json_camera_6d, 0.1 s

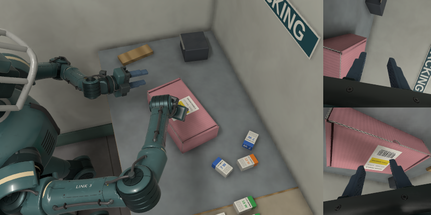R 50 19 1158, 24 12 96, -92 -29 26, 49. L -71 -116 1243, 86 -23 46, 20 -67 -71, 43. Base. Camera 1821, -1 -61 -80
{"right": {"position": [0.050, 0.019, 1.158], "rotation": [-0.314, 0.948, -0.042, -0.920, -0.293, 0.261], "gripper": 0.049}, "left": {"position": [-0.071, -0.116, 1.243], "rotation": [-0.477, -0.701, 0.531, 0.202, -0.675, -0.710], "gripper": 0.043}, "base": [0.000, 0.000, 0.000]}

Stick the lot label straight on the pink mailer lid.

{"right": {"position": [0.054, 0.048, 1.101], "rotation": [-0.319, 0.947, -0.043, -0.920, -0.299, 0.254], "gripper": 0.059}, "left": {"position": [-0.079, -0.136, 1.231], "rotation": [-0.478, -0.700, 0.531, 0.203, -0.676, -0.708], "gripper": 0.060}, "base": [0.000, 0.000, 0.000]}
